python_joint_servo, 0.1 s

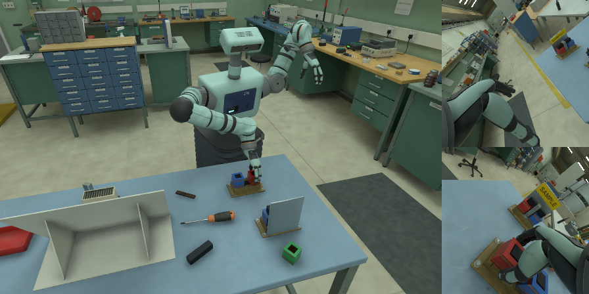R joints 107 60 -103 128 -150 89 -93, 461 -148 64, -4 -1 -100, 97 -24 -4, 54, tips 13 7 104, 18 74 105, 3 74 105. L joints 30 144 22 121 153 -78 71, 347 210 381, 0 0 -100, -100 0 0, 81, tips 13 10 103, 18 -89 104, 3 -90 105. Torso joints 220. Base. Camera 1159 -682 778, -74 40 -55, 48 87 -1
right.servo_j([1.870, 1.044, -1.800, 2.229, -2.617, 1.560, -1.630])
right.gripper.move(0.054)
right.move_thumb(0.013, 0.007, 0.104)
right.move_index(0.018, 0.074, 0.105)
right.move_middle(0.003, 0.074, 0.105)
left.servo_j([0.516, 2.520, 0.392, 2.117, 2.673, -1.355, 1.233])
left.gripper.move(0.081)
left.move_thumb(0.013, 0.010, 0.103)
left.move_index(0.018, -0.089, 0.104)
left.move_middle(0.003, -0.090, 0.105)
torso.move(0.220)
base.move(0.000, 0.000, 0.000)

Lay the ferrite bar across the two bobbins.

right.servo_j([1.926, 1.091, -1.776, 2.235, -2.541, 1.563, -1.697])
right.gripper.move(0.058)
right.move_thumb(0.013, 0.004, 0.104)
right.move_middle(0.003, 0.076, 0.105)
